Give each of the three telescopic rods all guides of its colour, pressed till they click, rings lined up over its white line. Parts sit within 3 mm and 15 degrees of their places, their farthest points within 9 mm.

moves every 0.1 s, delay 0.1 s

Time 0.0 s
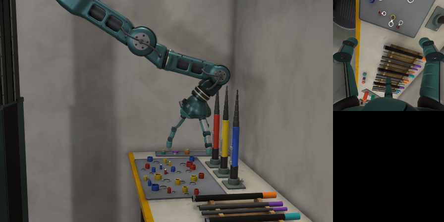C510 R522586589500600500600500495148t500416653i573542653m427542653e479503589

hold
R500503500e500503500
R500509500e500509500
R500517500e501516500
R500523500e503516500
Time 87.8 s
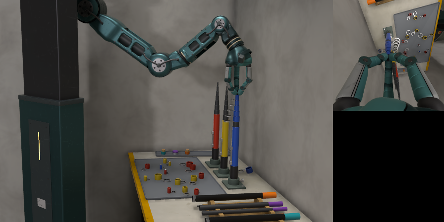C510 R562546634500600500416500555001t500490653i508505652m493504653e493525653

R453505529499518499500t500501498i503502500m497501499
R446531534501520501500t500507496i504502500m496502500
R451544533502521501500t500496499i507504501m492505501
R457551530502521502500
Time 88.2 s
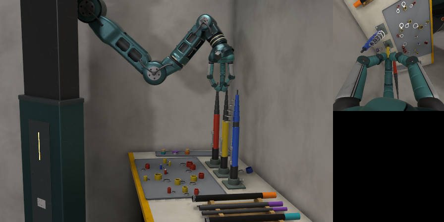C510 R545547644502600499432502573004t500488652i509505651m493504651e485536660

R460554527502520501500t500496500
R459554526502519501500m497502501
R456553527502519500500
R457552527501519500500
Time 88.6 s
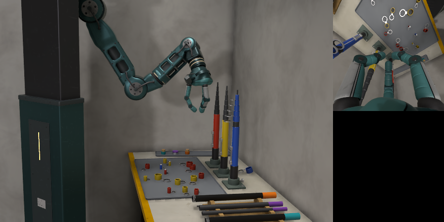C510 R527570656502600502457499590017t500483652i515509652m486508652e465550668

R459553526501518500500
R461555525501517500500
R462555524501517501500
R463554524500516501500
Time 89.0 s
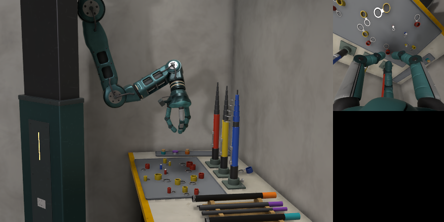C510 R509593668503600502482498598018t500482652i515509652m485509652e444558669

R467549521499515502500
R473544516499513502500
R485534510499508502500
R494524504
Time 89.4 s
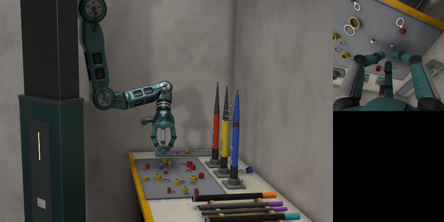C510 R494615676501600500505500600018t500482652i515509652m485509652e434560669

R499514501501501501500
R500507500
hold
hold
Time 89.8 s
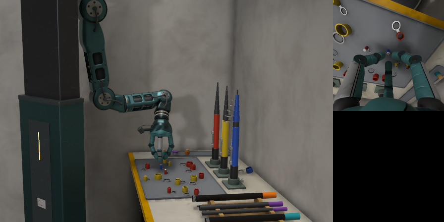C510 R493622677500600500508500600018t500482652i515509652m485509652e434560669

hold
hold
R501504500
R501508500
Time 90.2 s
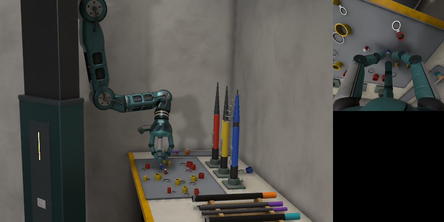C510 R493622677500600500508500600018t500482652i515509652m485509652e434560669

R501514500
R500518500t500502500i498499500m502499500
R500515500t500505500i496498500m504498500
R500510500
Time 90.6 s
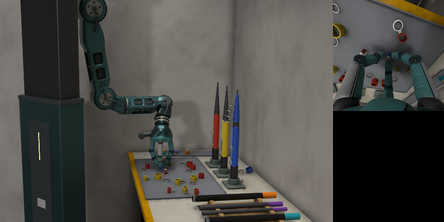C510 R493629677499600500508500600017t500483652i515508652m486508652e435560669

R500505500t500502500i498499500m502499500
Rt500503499i495497498m505497498
Rt500502500i498499500m502499500
Rt500502499i497498498m503498498
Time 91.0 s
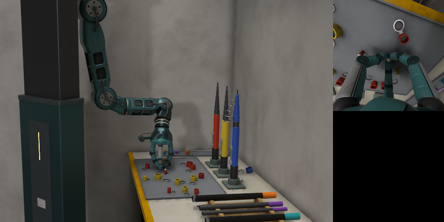C510 R493630677500600500508500600008t500487652i511506652m490506652e435560669

R499499500t500505498i494497497m506497497
R500493500t500508496i490494494m510494494
R501485500500501499500
R505474497504507495500
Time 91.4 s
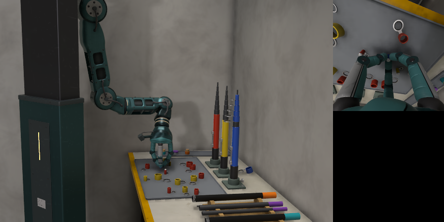C510 R493628677500600500508500600005t500489652i510506651m491505651e435560669

R510465493509516490500
R516463490514526485500
R520466488518533481500
R523468486520536480500
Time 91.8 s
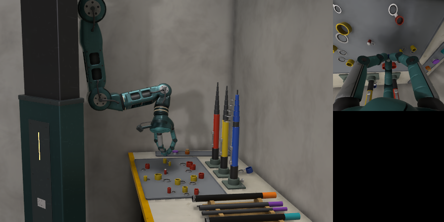C510 R499614675520597513535480592005t500489652i510506651m491505651e431560667

R524469486520537481500
R524469487521539483500
R524469487521539485500
R524468487521539486500
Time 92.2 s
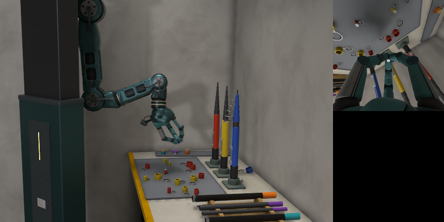C510 R510599669555581520566443549005t500489652i510505651m491505651e427560665

R525467487522539488500
R526466486523539491500
R526466486524539493500
R526465486525539494500
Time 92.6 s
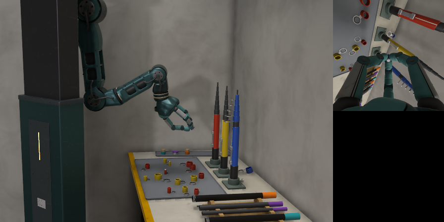C510 R522584663575566505566426486005t500489652i510505651m491505651e430560664

R526464486525538496500
R527463485526537499500
R527462484526536501500
R527462483526536503500
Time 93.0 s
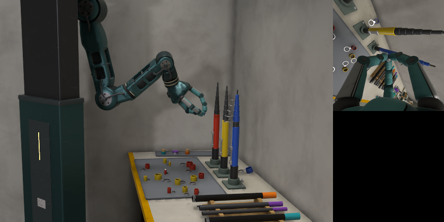C510 R534568656575565486538441429005t500489652i510505651m491505651e442559662

R527461483527535505500
R527460482527534508500
R527461481526533511500
R527462480525532515500
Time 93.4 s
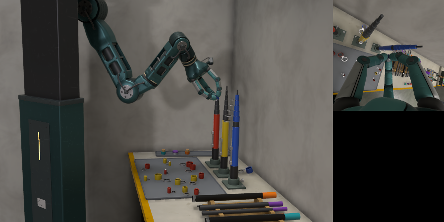C510 R545551648558579479496477403005t500489652i509505651m491505651e463551655

R528464479523530518500
R527471478520527520500
R524478479517523522500
R521487481513517521500
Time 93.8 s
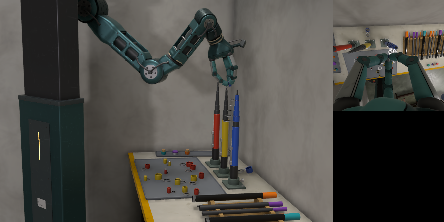C510 R556538639525596490457501410005t500489652i510505651m491505651e486531645

R517496483509513518500
R511504489505509512500
R504509495502504506500
R501509499
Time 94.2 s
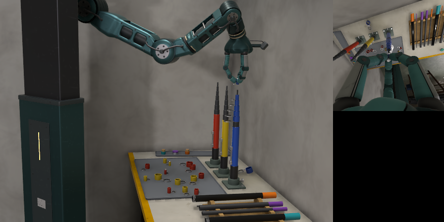C510 R562537633500600500442500419005t500489652i510505651m491505651e497512639

R500505500
hold
hold
hold
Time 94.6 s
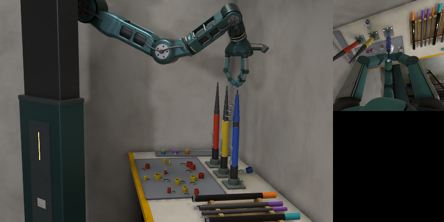C510 R562539633500600500442500419005t500489652i510505651m491505651e497512639

R500502500
R500503500
R500504500
R500505500
R500505500
